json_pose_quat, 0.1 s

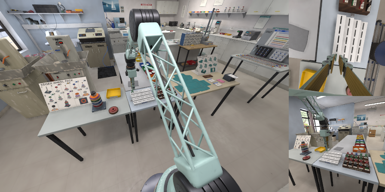R 956 6 136, -1 -1 -100, -100 0 1, 18. Camera 60 182 786, 72 -25 -65, -33 -94 0
{"arm": {"position": [0.956, 0.006, 0.136], "rotation": [0.007, 0.706, -0.708, 0.002], "gripper": 0.018}}

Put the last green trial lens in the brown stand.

{"arm": {"position": [0.959, 0.017, 0.116], "rotation": [0.000, 0.706, -0.708, 0.000]}}
